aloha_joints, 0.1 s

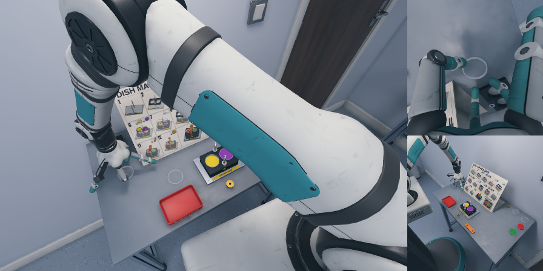R joints -35 60 85 0 35 28, 545 338 35, 0 0 -100, 99 12 0, 60, tips 0 -38 142, 112 -37 130, 22 31 142, -22 31 142, -110 -36 132. Torso joints 805. Base. Camera 96 205 687, 57 -25 -78, -40 -92 0
[-0.609, 1.040, 1.492, -0.003, 0.605, 0.487, 0.38, 0.000, -0.038, 0.142, 0.112, -0.037, 0.130, 0.022, 0.031, 0.142, -0.022, 0.031, 0.142, -0.110, -0.036, 0.132, 0.805, 0.000, 0.000, 0.000]

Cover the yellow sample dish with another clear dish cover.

[-0.609, 1.052, 1.489, -0.003, 0.596, 0.488, 0.37, 0.000, -0.040, 0.142, 0.113, -0.037, 0.129, 0.023, 0.033, 0.142, -0.023, 0.033, 0.142, -0.113, -0.037, 0.129, 0.805, 0.000, 0.000, 0.000]
